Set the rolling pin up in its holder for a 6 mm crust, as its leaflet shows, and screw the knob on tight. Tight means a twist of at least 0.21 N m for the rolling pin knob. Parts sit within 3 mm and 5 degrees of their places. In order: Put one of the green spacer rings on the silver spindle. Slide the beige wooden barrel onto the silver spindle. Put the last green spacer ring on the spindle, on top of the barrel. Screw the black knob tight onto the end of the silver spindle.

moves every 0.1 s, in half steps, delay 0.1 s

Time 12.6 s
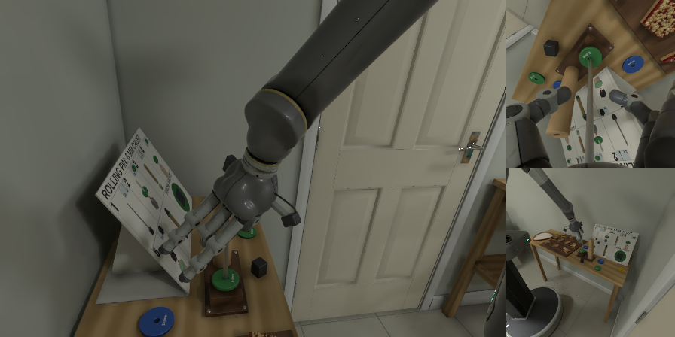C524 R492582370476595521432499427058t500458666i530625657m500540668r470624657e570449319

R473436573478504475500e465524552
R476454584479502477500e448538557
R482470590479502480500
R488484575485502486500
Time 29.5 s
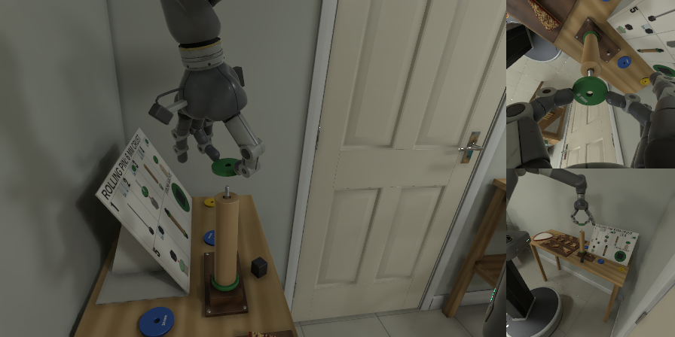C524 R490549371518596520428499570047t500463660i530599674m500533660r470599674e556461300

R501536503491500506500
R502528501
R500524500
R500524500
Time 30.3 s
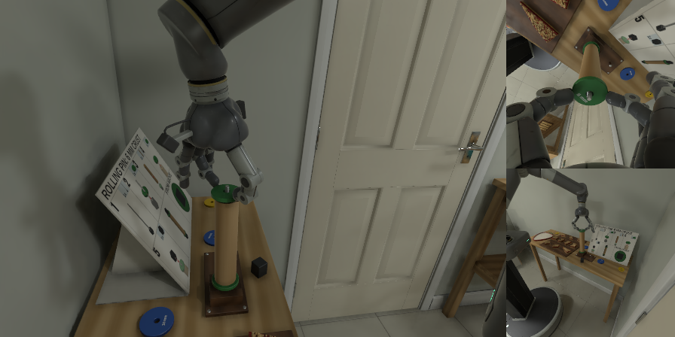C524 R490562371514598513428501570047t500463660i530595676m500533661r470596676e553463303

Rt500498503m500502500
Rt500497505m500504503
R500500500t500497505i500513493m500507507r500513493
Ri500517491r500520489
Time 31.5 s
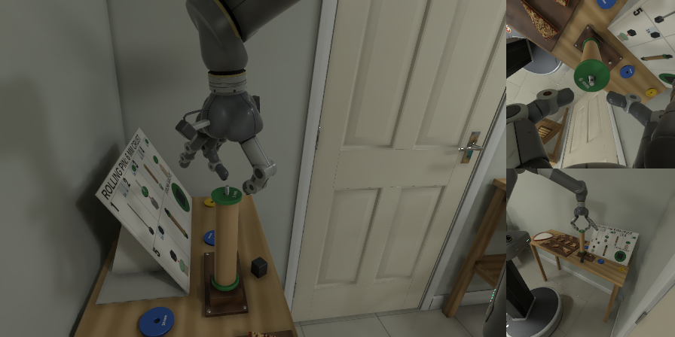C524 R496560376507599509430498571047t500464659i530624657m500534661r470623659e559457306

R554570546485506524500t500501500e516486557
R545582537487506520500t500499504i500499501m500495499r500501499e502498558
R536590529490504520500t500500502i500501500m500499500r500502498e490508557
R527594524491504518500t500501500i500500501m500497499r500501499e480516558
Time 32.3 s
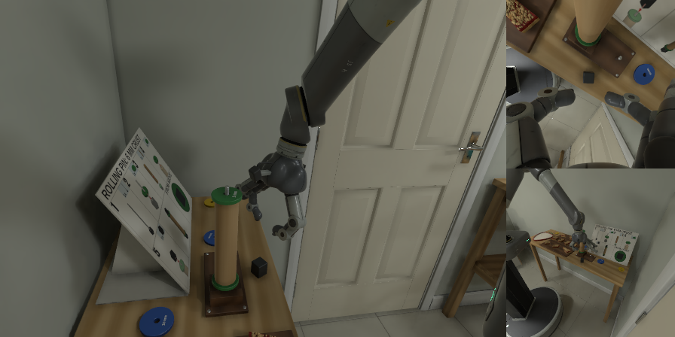C524 R512596390477597491436492576044t500465658i530622659m500532660r470622660e557459333

R503566502496504510500i500503497
R500544500497502508500
R500522500
hold
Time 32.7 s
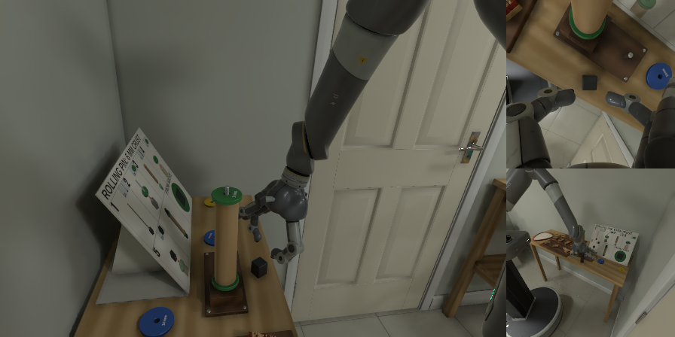C524 R513611391470595488438490578044t500465658i530621660m500533660r470622659e552466343

Ri500503497
hold
R498502499
R495512497i500503497
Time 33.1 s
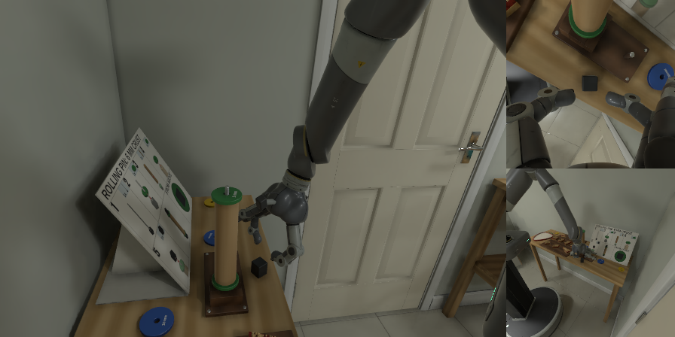C524 R513612391470595488439490578044t500465658i530619662m500533660r470622659e552466344

R492526495
R489538495500502500500i500503497
R489542495t500506500i500506494m500496500r500503497
R489536495t500514500m500488500
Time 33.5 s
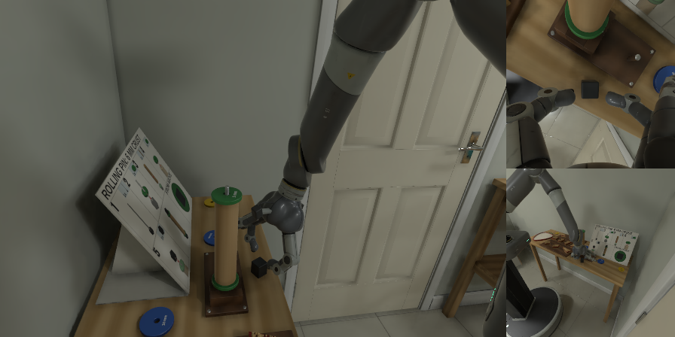C524 R511618390470595488439490579044t500465658i530618663m500533660r470622659e549470346

R490528496
R495516497t500507500r500503497
Rt500500498i500505496m500496497r500502498
R500504500t500504496i500501499m500487493r500499501
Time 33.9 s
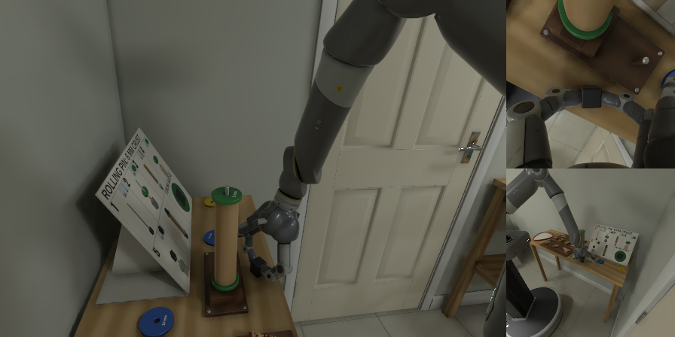C524 R509623389470595488439490579026t500476658i530619662m500525660r470621660e546474348

R500504500t500509494i500497502m500480489r500496504
Ri500493505r500493505
Rt500512495i500494504m500481491r500492506
R502498501i500497502m500481492r500492505
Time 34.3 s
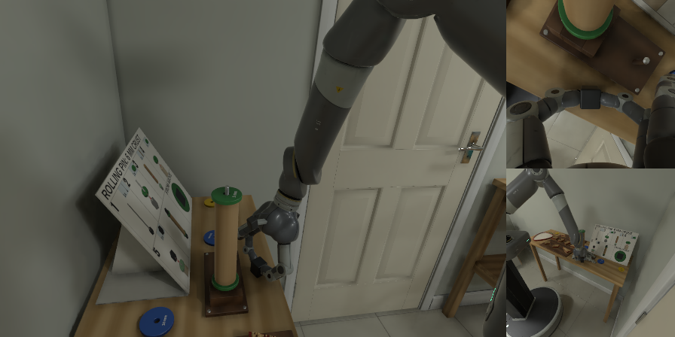C524 R509624389470595488439490579024t500475657i530610669m500522658r470614665e546474348

R506484501r500492505
R508466503500498500500i500502499r500492505
R504436500500492500500r500492505e523462474
R501414498498488499500e532452464
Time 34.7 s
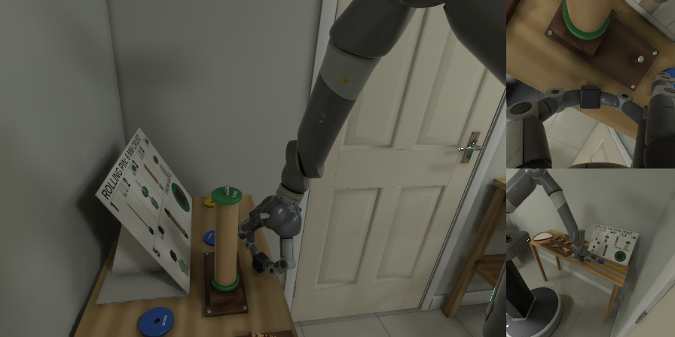C524 R510618390470595488438490578024t500475657i530606672m500522659r470605672e548471347

R499400497499484497500
R500396496499482497500
R499394494497482498500
R495394492497480498500
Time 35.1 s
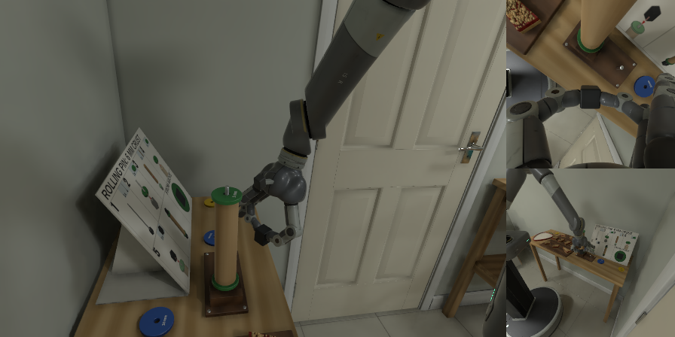C524 R510596389472595484429490570024t500475657i530608670m500522659r470600674e557460339

R489396491498480496500e541466472
R487396487498480496500e537472474
R481398481498478496500e536474480
R474400477498476496500e528480485
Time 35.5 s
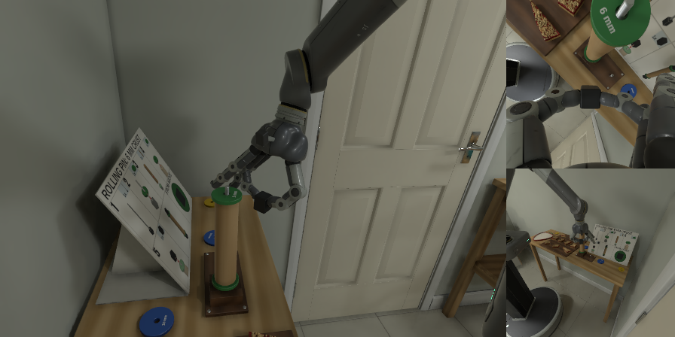C524 R508573386476595480419492558024t500475657i530608670m500522659r470600674e568451333

R462408470498474496500e518488486
R451416458498474496500e507494488
R444430451498476496500e493502489
R442446450497478498500
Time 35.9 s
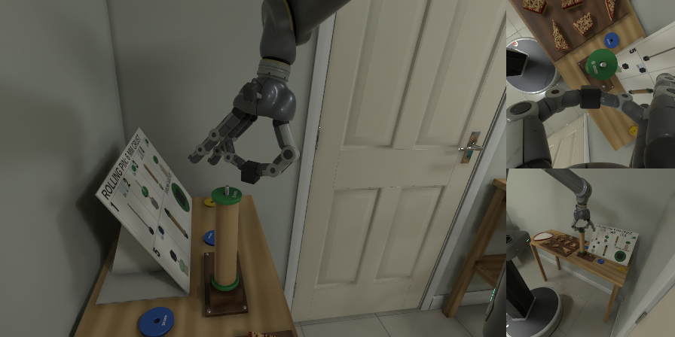C524 R499553378483595475409494542024t500475657i530608670m500522659r470600674e573448329

R452466460498482499500
R468480473498488499500
R485492486
R495498497
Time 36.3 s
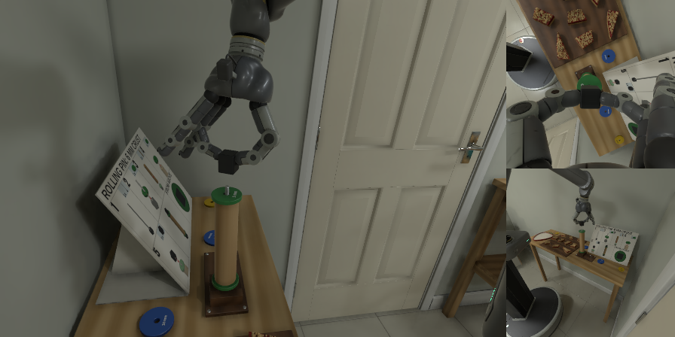C524 R490546370487595472405496531024t500475657i530608670m500522659r470600674e570449328

hold
hold
R501514498
R502530501
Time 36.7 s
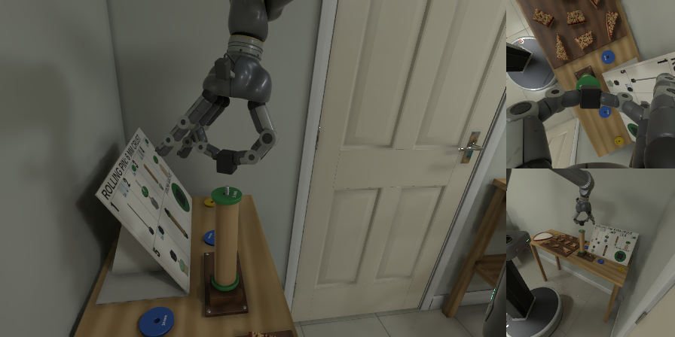C524 R490547370487595472405496531024t500475657i530608670m500522659r470600674e570449328

R502534501
R502530501
R502526501
R500522500
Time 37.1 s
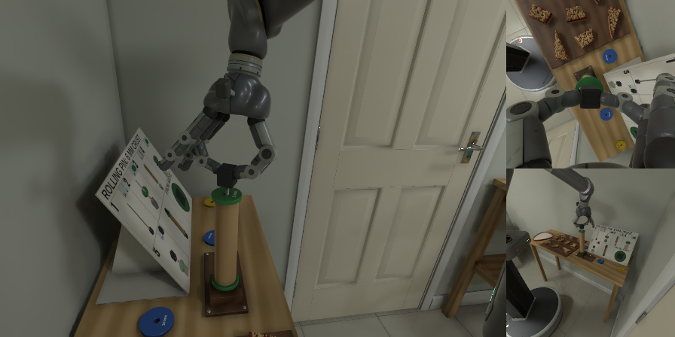C524 R490554370487595472405496531024t500475657i530608670m500522659r470600674e568451328

R500518500
R500514500
R500508500
hold
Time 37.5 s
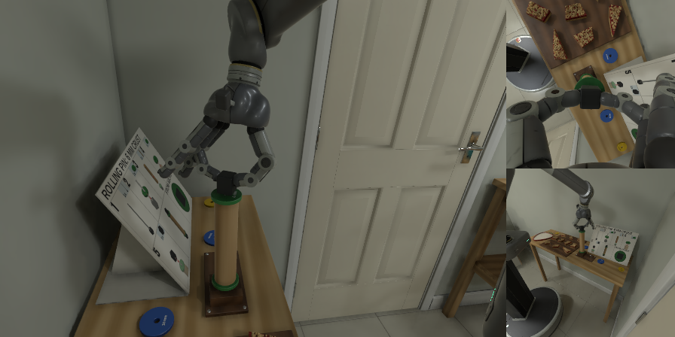C524 R490557370487595472405496531024t500475657i530608670m500522658r470600674e566451329

hold
R500504500t500506497m500490496
Rt500500501m500499500
R500502500t500498500m500501500
R501502498501500498500t500497500m500502500
R501502498510500495500t500496500m500503500
R501500498520500491500t500495501i500505497m500505501r500507496
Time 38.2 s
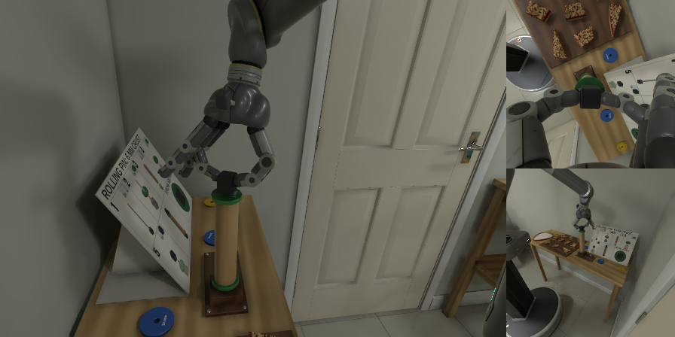C524 R490557370487595472405496531028t500473657i530608670m500524658r470600674e566451329

R499498497524498489500i500507495m500505501r500514491e496498462
R500498500526498488500t500506500i500516487m500497501r500523483
R500498500526500488500m500490501
R500498500524500489500t500507500
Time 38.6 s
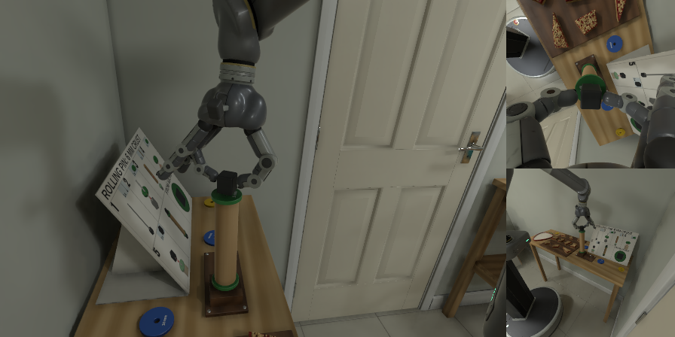C524 R491557371495599489405498530035t500470658i530615665m500528659r470614666e566451321

R501498498514500492500t500499500m500500499
R500500500t500504498i500502498m500493496r500499501
Rt500509495i500498502m500485492r500494505
Rt500513493i500494505m500479489r500493506
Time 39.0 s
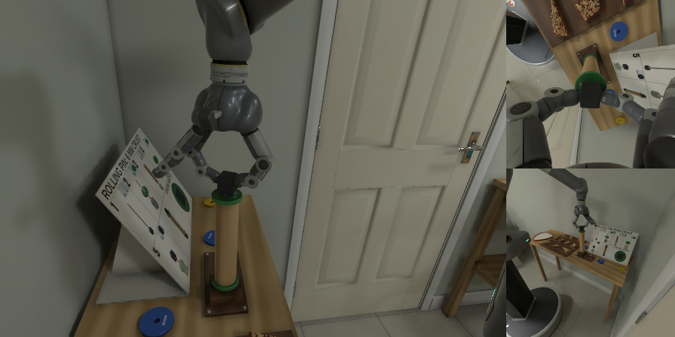C524 R491557371500600500405500530026t500474658i530621660m500523660r470623658e565451317

R501502498i500492506r500492506
Rt500514493i500491506m500479489r500492506
R500500500t500514494i500492506r500492506
Ri500492505r500492505
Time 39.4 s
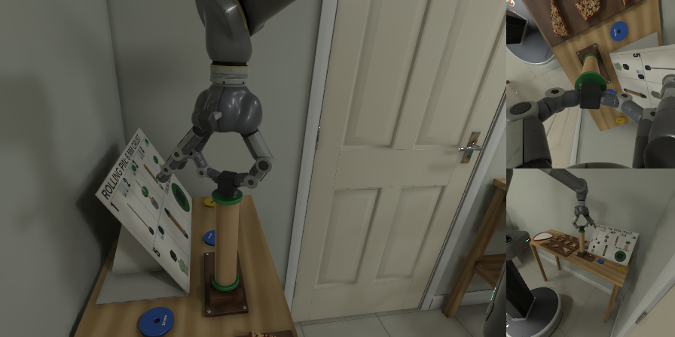C524 R491557371500600500405500530024t500475657i530613667m500522659r470615665e565451317

Ri500492505r500492505
Ri500496502r500492505
R500502500500502500500i500496502r500492505
R500502500500516500500i500496502r500492504
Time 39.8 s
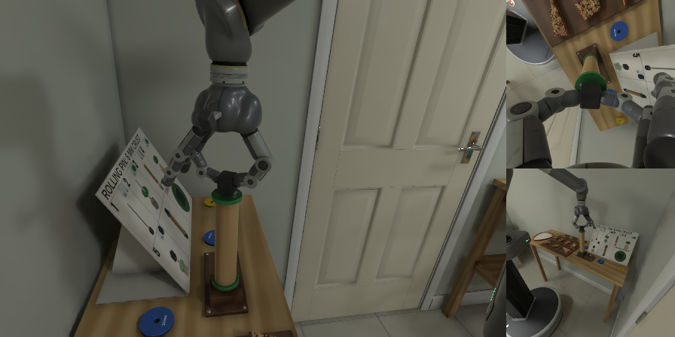C524 R491557371500600500405500530024t500475657i530604672m500522659r470605671e565451317

R500500500500536500500i500495502
R500500500500566500500
R500502500500594500500i500496502r500497501e484514469
R501502498500606500500i500496502
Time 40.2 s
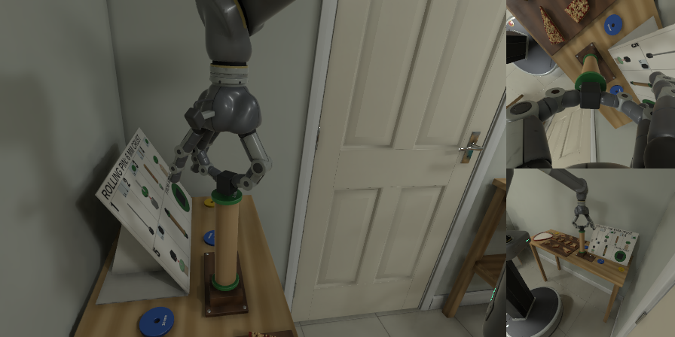C524 R491557371500600500418500557024t500475657i530599674m500522659r470597675e564452315

R501500498500608500500
R502502501500606500500e475524461
R502502501500606500500
R498500499500606500500
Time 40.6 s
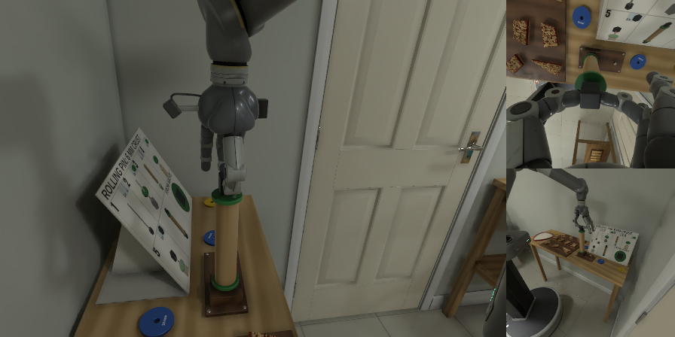C524 R491557371500600500486500599024t500475657i530595676m500522659r470595676e559457307

R498500499500606500500
R500500500500608500500e466542456
R500500500500608500500
R500500500500606500500
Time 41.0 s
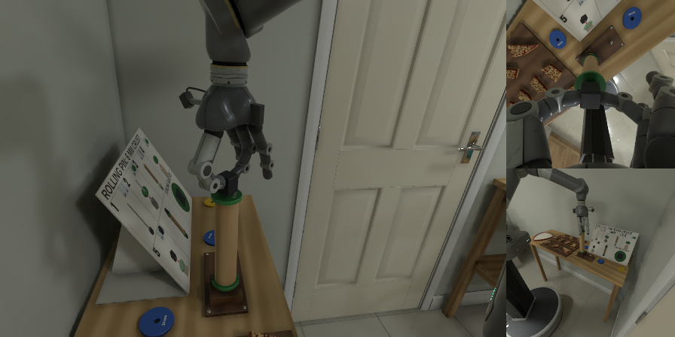C524 R491557371500600500565500576024t500475657i530595676m500522659r470595676e553464297

R500500500500606500500
R502500501500606500500
R500500500500600500500t500510495m500484492e465560469
R500500500500570500500t500503499m500494498
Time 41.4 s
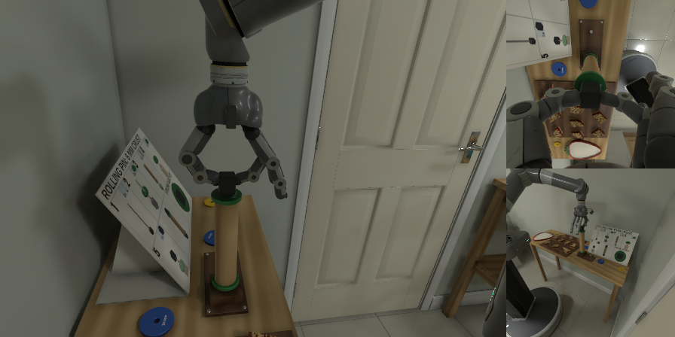C524 R491557371500600500600500503024t500475657i530595676m500522659r470595676e545476289

R500500500500538500500t500499500m500501500
Rt500498500m500501500
Rt500497500m500502500
R500502500500484500500t500496500m500503500
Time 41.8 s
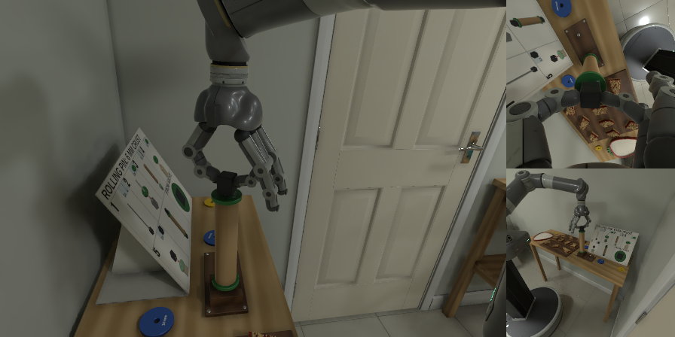C524 R491557371500600501595500467027t500473658i530595676m500524660r470595676e542482286

R500502500500464500500t500490501i500514492m500509500r500514493
R502500501500434500500t500493500i500519489r500520489
R502500501500406500500i500523486m500505500r500520488
R502500501500396500500t500499500i500516489r500516489
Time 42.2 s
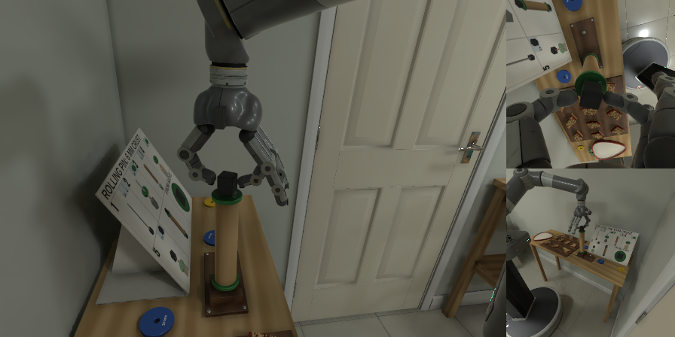C524 R491558371500600500600500496042t500466658i530606670m500531660r470606670e544477288

R502498501500396500500i500510492r500511492
R500498500500396500500r500507494e532456536
R500498500500396500500i500502498
R500500500500398500500i500505496r500502498
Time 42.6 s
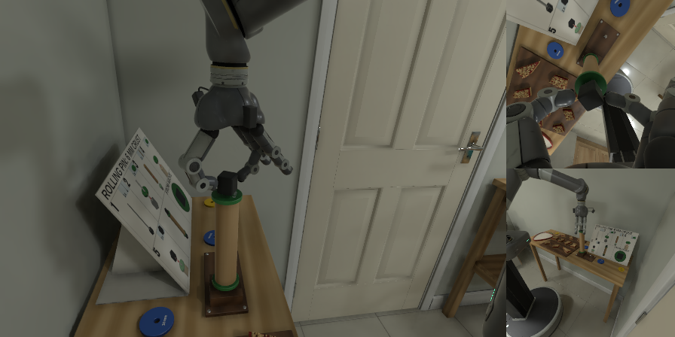C524 R491558371500600500571500570044t500465658i530621660m500532660r470623659e552465297

R500500500500398500500r500503497
R500500500500396500500i500503497e524470536
R500498500500396500500
R501498498500398500500r500504496
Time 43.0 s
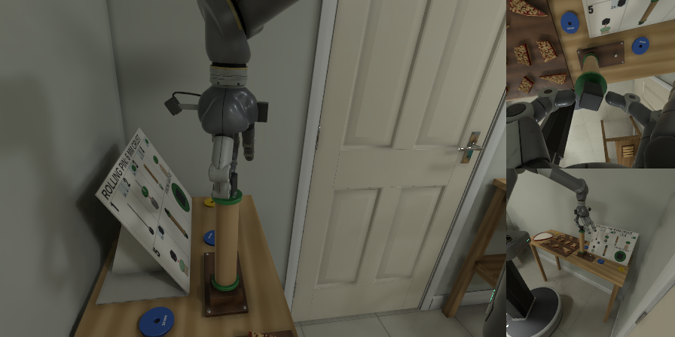C524 R491558371500600500497500600044t500465658i530625657m500532660r470622659e558458306

R502498501500398500500
R502500501500396500500e518486532
R500500500500396500500
R500500500500396500500
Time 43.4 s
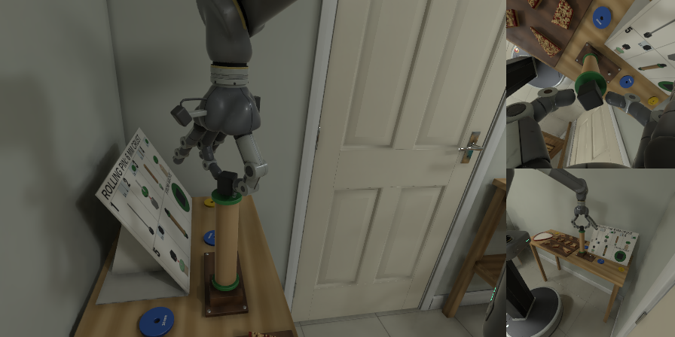C524 R491557371500600500426500567044t500465658i530625657m500532660r470622659e563453314

R500500500500398500500
R502500501500398500500e510494522
R500498500500396500500
R500500500500396500500
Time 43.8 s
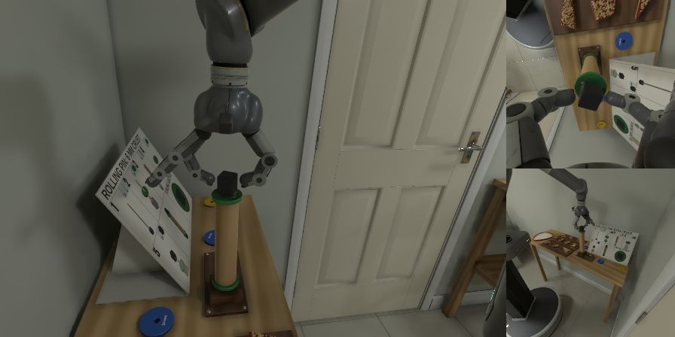C524 R491558371500600500400500492044t500465658i530625657m500532660r470622659e567450320

R502500501500396500500
R500500500500396500500
R500498500501402498500t500506500m500496500r500503497
R500500500501432498500t500514500m500488500e502500508
